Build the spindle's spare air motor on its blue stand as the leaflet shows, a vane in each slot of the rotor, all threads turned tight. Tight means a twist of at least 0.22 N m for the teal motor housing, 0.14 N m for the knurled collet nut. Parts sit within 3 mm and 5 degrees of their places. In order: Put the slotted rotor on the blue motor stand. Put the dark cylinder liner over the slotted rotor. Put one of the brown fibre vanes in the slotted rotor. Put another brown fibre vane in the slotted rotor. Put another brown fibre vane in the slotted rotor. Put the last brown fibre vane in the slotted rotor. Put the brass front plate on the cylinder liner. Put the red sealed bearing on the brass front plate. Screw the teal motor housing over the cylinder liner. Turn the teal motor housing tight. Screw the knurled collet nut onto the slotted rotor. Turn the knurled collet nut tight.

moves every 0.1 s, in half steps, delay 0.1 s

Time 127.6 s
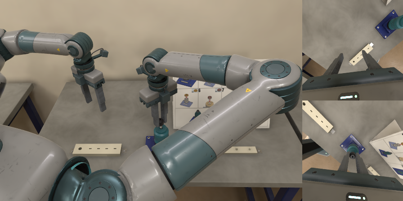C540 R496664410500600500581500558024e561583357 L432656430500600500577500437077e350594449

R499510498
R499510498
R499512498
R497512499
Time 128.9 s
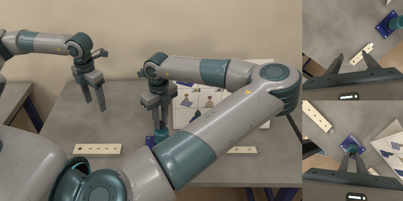C540 R497667410500600500581500558024e561585357 L432656430500600500577500437077e350594449

R496500498500594500500
R496500498500632500500e495488503
R497500499500646500500
R497500499500650500500
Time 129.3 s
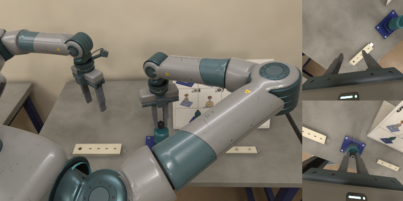C540 R497667410500600500600500501024e561583357 L432656430500600500577500437077e350594449

R496500498500652500500e493486504
R496500498502652499500
R496500498502652499500e494480501
R497500499502652499500
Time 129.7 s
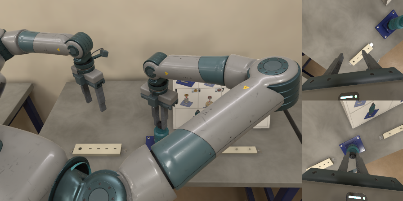C540 R496667410501600500557500418024e560580357 L432656430500600500577500437077e350594449

R497500499501652502500e494486501
R497500499501652502500
R497500499503652501500e492484502
R497500499502652499500
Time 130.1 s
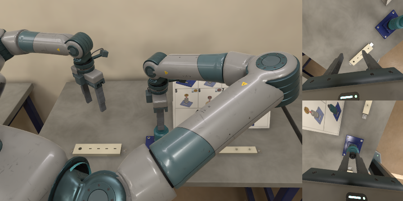C540 R497667410500600500486500401024e559578357 L432656430500600500577500437077e350594449

R497500499502652499500e492482502
R497500499502652499500e492482502
R497500499502652499500e491478501
R497500499502652499500
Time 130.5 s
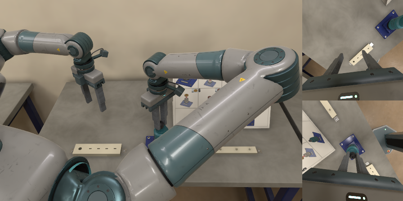C540 R496667410501600500416500447024e558574357 L432656430500600500577500437077e350594449

R497500499502652499500e489476502
R497500499502652499500
R497500499502652499500e488476503
R499500498502652499500
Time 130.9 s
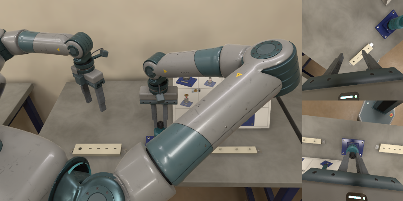C540 R496667410501600500404501529024e556570357 L432656430500600500577500437077e350594449

R499500498502652499500e486476504
R499500498502652499500
R497500499502652499500e482470506
R497500499502652499500
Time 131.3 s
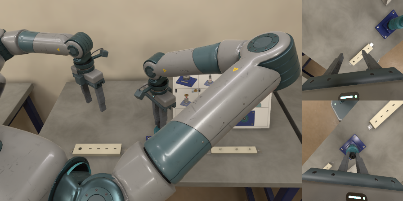C540 R496667410500600500460500592024e554566357 L432656430500600500577500437077e350594449

R497500499502644499500
R499500498500604500500
R499500498500558500500
hold
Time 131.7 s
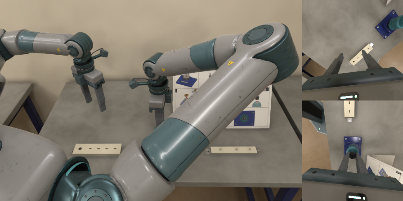C540 R496667410501600500523500597024e552562358 L432656430500600500577500437077e350594449

hold
hold
hold
R497500499500500500512
hold
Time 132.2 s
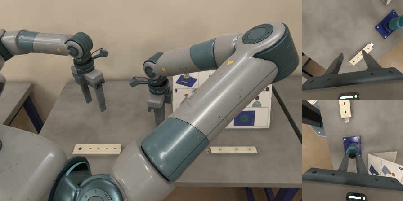C540 R496667410500600500527500596024e552562358 L432656430500600500577500437077e350594449

hold
hold
R498496497500474500500
R498498497500430500500e519536501
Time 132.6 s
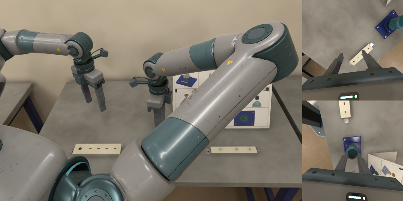C540 R496667410500600500526500596036e552562358 L432656430500600500577500437077e350594449

R498498497500390500500
R499500498500366500500
R500498500500356500500
R499498498498354501500e515532503
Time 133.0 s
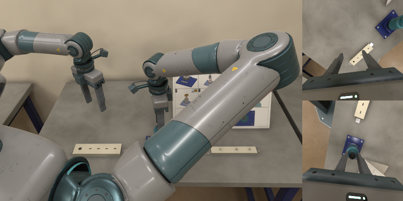C540 R496667410501600500458500591036e555569357 L432656430500600500577500437077e350594449

R499498498498354501500
R499498498498354501500e509526504
R499498498500352500500
R499498498501352502500e507522500
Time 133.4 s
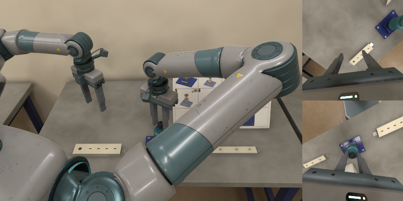C540 R496667410501600500408501540036e557573357 L432656430500600500577500437077e350594449

R497498499501352502500
R499498498498354501500
R499498498500354500500e505522504
R499498498500354500500
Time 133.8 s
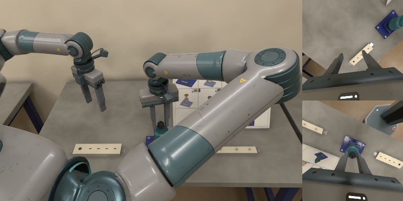C540 R496667410500600500409500458036e559577357 L432656430500600500577500437077e350594449

R498500497500352500500
R496500498498352501500e505520504
R497498499498354501500
R499498498498354501500
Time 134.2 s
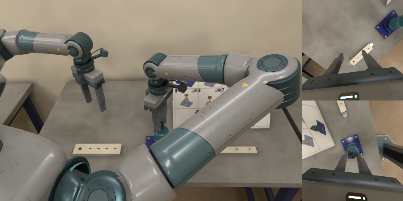C540 R496667410500600500480500402036e560580357 L432656430500600500577500437077e350594449

R499498498500354500500e501520506
R499498498500352500500
R499498498500352500500e500516507
R497498499500354500500
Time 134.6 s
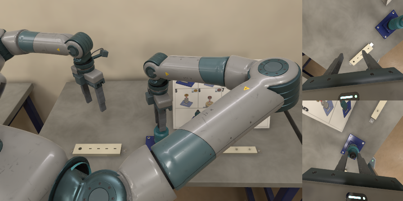C540 R496667410500600500550500414036e561583357 L432656430500600500577500437077e350594449

R497498499500354500500e502514503
R499498498500354500500
R498500497500374500500
R498498497500414500500
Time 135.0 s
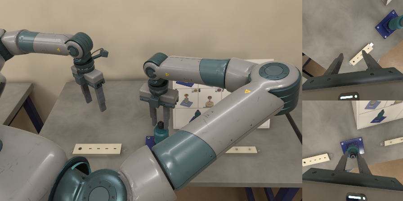C540 R496667410500600500598500479036e562586357 L432656430500600500577500437077e350594449

R497498499500452500464
hold
hold
hold
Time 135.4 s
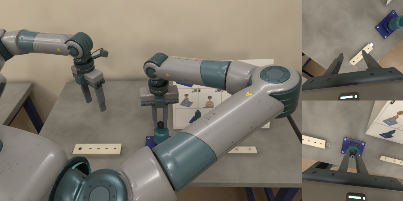C540 R496667410500600500600500508024e562587357 L432656430500600500577500437077e350594449

R498498497499526498500e496492505
R498498497499570498500
R499500498500612500500e491486505
R499500498500636500500
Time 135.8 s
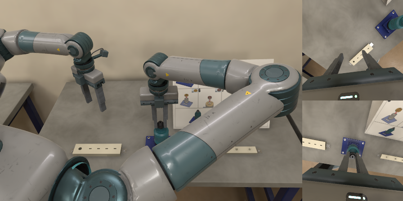C540 R496667410500600500599500487024e561585357 L432656430500600500577500437077e350594449

R499500498500646500500
R498500497500650500500e491486505
R498500497500650500500
R496500498500650500500e491484505
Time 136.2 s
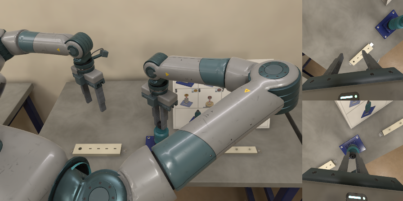C540 R497667410500600500549500413024e561582357 L432656430500600500577500437077e350594449

R496500498500650500500
R496500498500650500500e491482505
R496500498500650500500
R496500498500650500500
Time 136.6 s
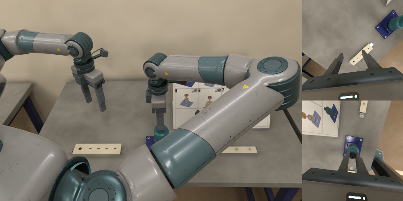C540 R497667410501600500477500403024e560579357 L432656430500600500577500437077e350594449

R496500498500650500500e494482501
R496500498501650502500
R496498498501650502500
R497498499500650500500e490482503
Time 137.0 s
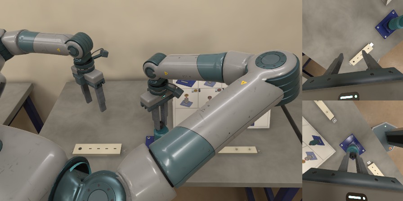C540 R497667410501600500412501453024e559576357 L432656430500600500577500437077e350594449

R497498499500650500500
R497498499500650500500e489478504
R496498498502650499500
R496498498502648499500e489474502
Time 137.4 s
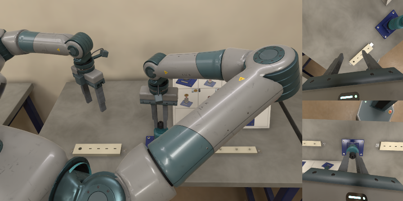C540 R497667410501600500407501536024e557573357 L432656430500600500577500437077e350594449

R496498498502648499500
R497498499501650502500
R497498499501650502500e488478503
R497498499500650500500
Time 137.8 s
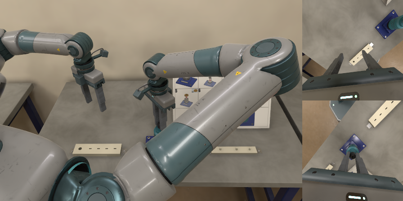C540 R497667410501600500465500594024e555569357 L432656430500600500577500437077e350594449

R497498499502624499500
R497498499502580499500
hold
hold
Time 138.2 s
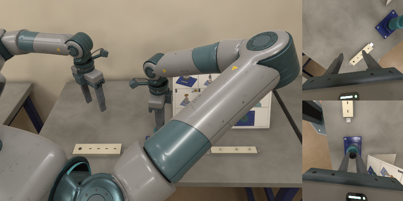C540 R496668410501600500527500596024e554566358 L432656430500600500577500437077e350594449

hold
hold
R497498499500500500512
hold
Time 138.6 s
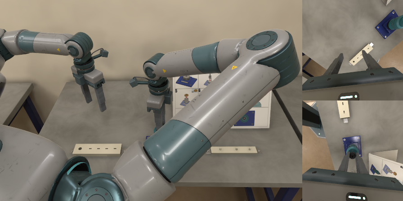C540 R496668410501600500530500595026e554566358 L432656430500600500577500437077e350594449

hold
hold
R499498498500492500500
R499498498500454500500
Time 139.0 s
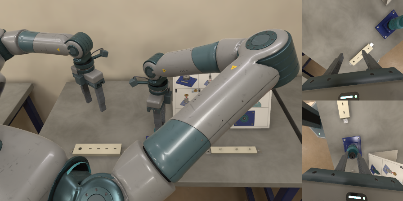C540 R496667410500600500528500596036e554566358 L432656430500600500577500437077e350594449

R499498498500408500500e508518502
R498500497500374500500
R498500497500358500500
R499498498500354500500e510526501
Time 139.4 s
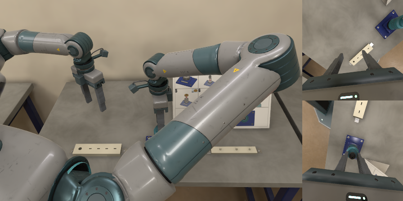C540 R496668410501600500471500596036e555569357 L432656430500600500577500437077e350594449

R499498498498352501500
R499498498498352501500
R497498499498352501500e509524504
R499500498500352500500
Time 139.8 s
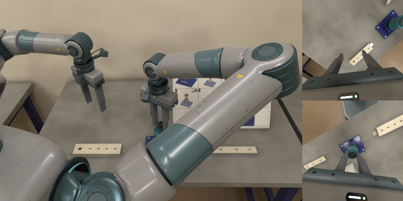C540 R496668410500600500409501542036e557573357 L432656430500600500577500437077e350594449

R497498499500352500500
R498498497500350500500e506524503
R499498498498350501500
R499498498498352501500e505518501
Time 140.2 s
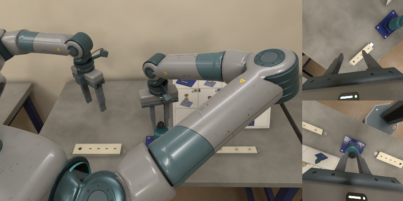C540 R496668410501600500408501460036e559577357 L432656430500600500577500437077e350594449

R499498498498352501500
R499498498498352501500e507516500
R497498499498352501500
R499498498500352500500
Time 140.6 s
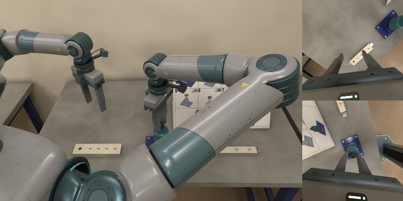C540 R496667410500600500469500405036e560580357 L432656430500600500577500437077e350594449

R497500499500352500500e503520505
R499498498500350500500
R499498498498350501500e502514503
R498498497498352501500
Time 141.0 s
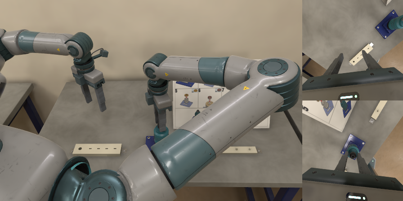C540 R496668410500600500551500414036e561583357 L432656430500600500577500437077e350594449

R497498499498352501500
R497498499500352500500e504516502
R499498498500358500500
R499498498500392500500
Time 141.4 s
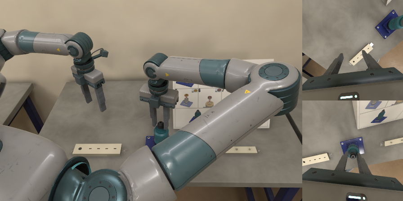C540 R496668410500600500598500480036e561585357 L432656430500600500577500437077e350594449

R498498497500432500464
hold
hold
hold
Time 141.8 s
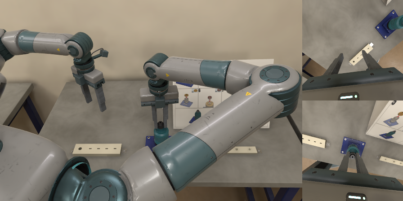C540 R496667410500600500600500509024e562586357 L432656430500600500577500437077e350594449

R499500498499506498500
R499500498499546498500e496490505
R499500498500592500500
R499500498500628500500
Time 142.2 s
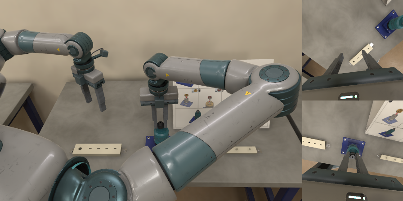C540 R496667410500600500599500488024e561585357 L432656430500600500577500437077e350594449

R497500499500644500500e493486504
R496500498500648500500
R496500498500650500500
R496500498500650500500e493486504
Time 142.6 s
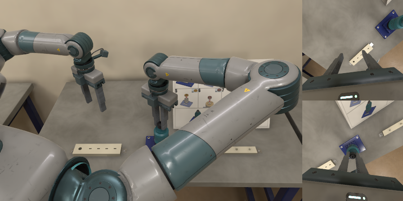C540 R497667410500600500559500419024e561583357 L432656430500600500577500437077e350594449

R496500498500650500500
R497500499500650500500
R496500498500650500500e491486505
R496500498500650500500
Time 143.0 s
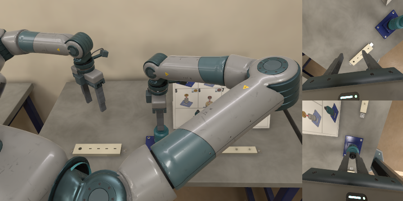C540 R497668410500600500478500402024e560580357 L432656430500600500577500437077e350594449

R496500498502650499500e492480502
R496500498502650499500
R497500499502650499500e492480502
R497500499501650502500
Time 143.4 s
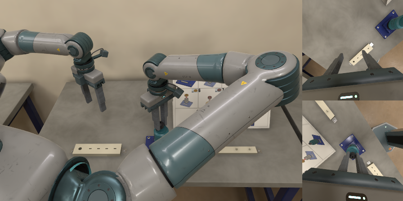C540 R496668410501600500408501461024e559577357 L432656430500600500577500437077e350594449

R497500499501650502500e492482502
R497500499501650502500
R497500499500650500500e489478504
R497500499502650499500
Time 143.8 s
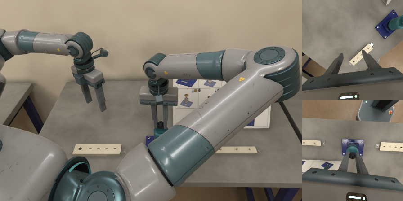C540 R497668410500600500406500534024e557574357 L432656430500600500577500437077e350594449

R497500499502650499500
R497500499502648499500e489476502
R497500499500650500500
R497500499500650500500
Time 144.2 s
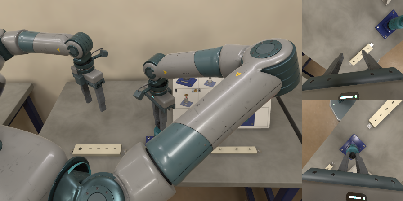C540 R496668410501600500463500593024e556570357 L432656430500600500577500437077e350594449

R497500499502642499500
R497500499502602499500e490484503
hold
R497498499501522502500
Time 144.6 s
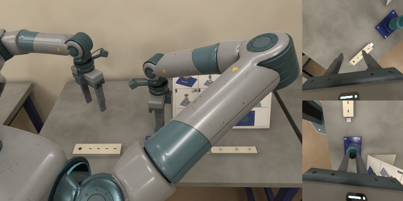C540 R496668410501600500526500597024e554566358 L432656430500600500577500437077e350594449

hold
hold
hold
R497498499500500500512
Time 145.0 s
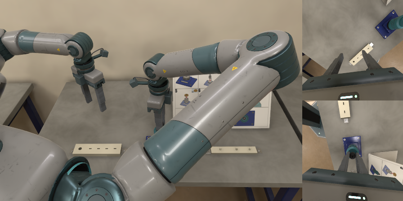C540 R496668410500600500529500596024e554566358 L432656430500600500577500437077e350594449

hold
hold
hold
R498500497500476500500
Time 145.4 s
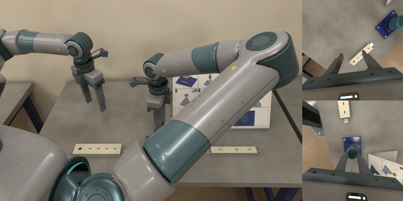C540 R496668410500600500529500596036e554566358 L432656430500600500577500437077e350594449

R498500497500430500500
R498498497500388500500e510522501
R499498498500364500500
R499498498500356500500e512522500
